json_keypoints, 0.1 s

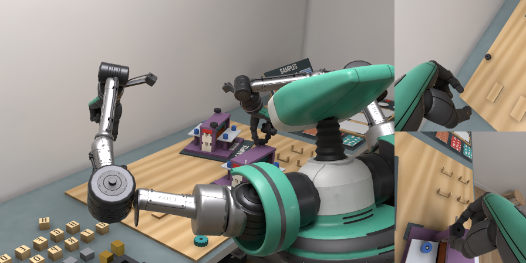R 555 -138 949, 0 0 -100, 7 -100 0, 11, tips 17 29 124, 15 64 125, 6 45 63, -10 43 56, -22 42 51. L 571 360 1052, 0 0 -100, -100 9 0, 15, tips 15 -26 124, 15 -68 126, 7 -44 74, -10 -40 66, -22 -39 60. Base. Camera -663 769 1566, 82 -45 -37, -47 -88 2
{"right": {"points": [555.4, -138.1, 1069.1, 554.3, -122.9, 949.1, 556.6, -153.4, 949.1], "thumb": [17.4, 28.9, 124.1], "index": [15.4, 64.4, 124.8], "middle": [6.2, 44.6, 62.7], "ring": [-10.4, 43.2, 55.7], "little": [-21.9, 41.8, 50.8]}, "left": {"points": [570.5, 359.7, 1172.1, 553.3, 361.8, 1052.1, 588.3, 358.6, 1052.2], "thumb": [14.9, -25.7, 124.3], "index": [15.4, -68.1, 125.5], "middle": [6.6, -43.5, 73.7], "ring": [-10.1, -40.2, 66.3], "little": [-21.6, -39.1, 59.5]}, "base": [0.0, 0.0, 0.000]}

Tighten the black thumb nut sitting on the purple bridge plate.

{"right": {"points": [557.0, -136.8, 1070.2, 559.0, -127.7, 950.1, 554.0, -147.1, 950.2], "thumb": [17.7, 31.3, 123.6], "index": [15.8, 62.4, 124.3], "middle": [6.2, 44.4, 63.4], "ring": [-10.4, 42.1, 55.7], "little": [-21.3, 41.0, 51.1]}, "left": {"points": [571.0, 359.6, 1172.0, 553.6, 361.7, 1052.0, 588.8, 358.4, 1052.1], "thumb": [14.8, -25.6, 124.3], "index": [15.4, -67.8, 125.5], "middle": [6.6, -43.7, 73.3], "ring": [-10.2, -39.9, 66.0], "little": [-21.0, -39.2, 58.8]}, "base": [0.1, -0.1, -0.001]}
